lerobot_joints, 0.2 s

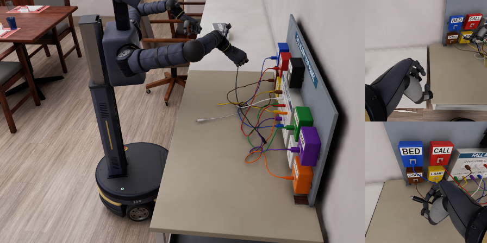R joints 110 29 -109 98 -118 66 -50, 646 -69 174, 29 45 -85, 77 -63 -7, 0, tips 18 36 106, 19 52 108, 7 45 62, -10 42 56, -22 42 51. L joints 104 88 -85 132 90 -60 62, 437 252 224, 4 -50 -87, -100 -7 0, 13, tips 17 -27 107, 17 -67 107, 6 -43 74, -10 -40 66, -21 -39 59. Torso joints 596. Base. Camera 173 -1664 941, 7 82 -57, 99 -12 -4
{"right_j1.pos": 109.6, "right_j2.pos": 29.1, "right_j3.pos": -108.6, "right_j4.pos": 98.2, "right_j5.pos": -118.3, "right_j6.pos": 66.2, "right_j7.pos": -49.9, "right_grip.pos": 0, "right_thumb_x.pos": 17.6, "right_thumb_y.pos": 35.9, "right_thumb_z.pos": 106.4, "right_index_x.pos": 19.1, "right_index_y.pos": 51.9, "right_index_z.pos": 107.8, "right_middle_x.pos": 6.9, "right_middle_y.pos": 45.2, "right_middle_z.pos": 62.4, "right_ring_x.pos": -10.3, "right_ring_y.pos": 42.4, "right_ring_z.pos": 55.9, "right_little_x.pos": -22.1, "right_little_y.pos": 41.6, "right_little_z.pos": 50.8, "left_j1.pos": 104.4, "left_j2.pos": 87.7, "left_j3.pos": -85.0, "left_j4.pos": 131.7, "left_j5.pos": 90.0, "left_j6.pos": -59.7, "left_j7.pos": 62.3, "left_grip.pos": 14, "left_thumb_x.pos": 17.0, "left_thumb_y.pos": -26.8, "left_thumb_z.pos": 106.6, "left_index_x.pos": 17.4, "left_index_y.pos": -67.2, "left_index_z.pos": 107.4, "left_middle_x.pos": 5.7, "left_middle_y.pos": -43.0, "left_middle_z.pos": 73.7, "left_ring_x.pos": -9.6, "left_ring_y.pos": -39.9, "left_ring_z.pos": 65.6, "left_little_x.pos": -20.9, "left_little_y.pos": -38.8, "left_little_z.pos": 59.4, "t1.pos": 596.2, "forward.pos": 0.0, "left.pos": 0.0, "turn_left.pos": 0.0}

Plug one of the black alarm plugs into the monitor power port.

{"right_j1.pos": 111.5, "right_j2.pos": 35.7, "right_j3.pos": -108.3, "right_j4.pos": 99.5, "right_j5.pos": -114.0, "right_j6.pos": 69.5, "right_j7.pos": -50.1, "right_grip.pos": 0, "right_thumb_x.pos": 18.5, "right_thumb_y.pos": 42.6, "right_thumb_z.pos": 103.4, "right_index_x.pos": 20.5, "right_index_y.pos": 45.1, "right_index_z.pos": 103.5, "right_middle_x.pos": 6.9, "right_middle_y.pos": 44.4, "right_middle_z.pos": 63.0, "right_ring_x.pos": -10.4, "right_ring_y.pos": 42.9, "right_ring_z.pos": 55.3, "right_little_x.pos": -21.8, "right_little_y.pos": 41.6, "right_little_z.pos": 50.7, "left_j1.pos": 104.3, "left_j2.pos": 87.8, "left_j3.pos": -85.1, "left_j4.pos": 131.8, "left_j5.pos": 89.8, "left_j6.pos": -59.5, "left_j7.pos": 62.4, "left_grip.pos": 14, "left_thumb_x.pos": 16.8, "left_thumb_y.pos": -26.7, "left_thumb_z.pos": 106.6, "left_index_x.pos": 17.4, "left_index_y.pos": -67.3, "left_index_z.pos": 107.5, "left_middle_x.pos": 5.7, "left_middle_y.pos": -43.1, "left_middle_z.pos": 73.8, "left_ring_x.pos": -9.7, "left_ring_y.pos": -39.8, "left_ring_z.pos": 65.6, "left_little_x.pos": -21.3, "left_little_y.pos": -38.1, "left_little_z.pos": 58.7, "t1.pos": 597.0, "forward.pos": 0.0, "left.pos": 0.0, "turn_left.pos": 0.0}
